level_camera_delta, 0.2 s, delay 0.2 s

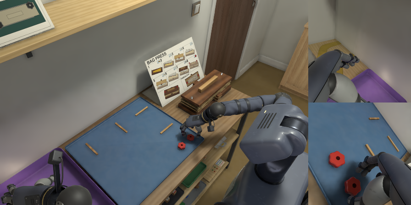R 186 989 808, 0 100 0, -97 0 25, 52, tips 15 14 125, 24 80 126, 6 80 126, -10 40 66, -21 39 59. L -335 608 331, -32 65 69, 93 7 36, 96, tips 15 12 123, 21 -106 124, 4 -106 125, -13 -107 122, -28 -104 102. Camera 1029, -1 68 73, 100 1 0

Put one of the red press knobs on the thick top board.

R500516500500500500501t500500500i500500500m500500500r500500500l500500500 L500500500
